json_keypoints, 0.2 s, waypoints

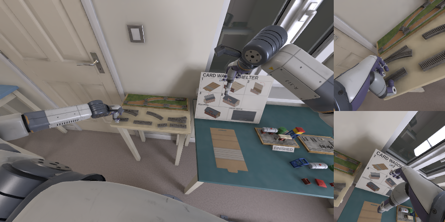R 616 -102 307, 0 0 -100, 100 0 0, 96, tips 15 -12 123, 21 106 124, 4 106 125, -13 107 122, -28 104 102. L 472 467 23, 0 0 -100, -96 -28 0, 16, tips 17 -25 106, 17 -69 107, 6 -44 75, -10 -40 66, -22 -39 60. Camera 125 24 607, 64 21 -74, 31 -95 0
{"right": {"points": [616.4, -102.5, 427.4, 558.4, -102.5, 307.4, 674.4, -102.4, 307.4], "thumb": [15.0, -12.0, 123.1], "index": [21.1, 105.6, 124.2], "middle": [4.0, 106.3, 125.3], "ring": [-12.5, 106.7, 121.6], "little": [-28.1, 104.4, 102.2]}, "left": {"points": [471.8, 467.2, 142.7, 454.3, 462.1, 22.7, 489.2, 472.1, 22.6], "thumb": [17.3, -24.9, 106.4], "index": [17.2, -68.9, 107.4], "middle": [6.0, -43.6, 74.7], "ring": [-10.1, -39.8, 66.2], "little": [-21.7, -39.2, 59.9]}}

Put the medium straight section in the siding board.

{"right": {"points": [616.3, -102.5, 427.4, 558.3, -102.5, 307.4, 674.3, -102.4, 307.4]}, "left": {"points": [471.9, 466.7, 140.4, 454.5, 461.6, 20.4, 489.3, 471.6, 20.4], "thumb": [17.4, -24.7, 106.6], "index": [17.1, -69.0, 107.4], "middle": [6.0, -43.7, 75.1], "ring": [-10.1, -39.9, 65.4], "little": [-21.6, -38.6, 59.5]}}
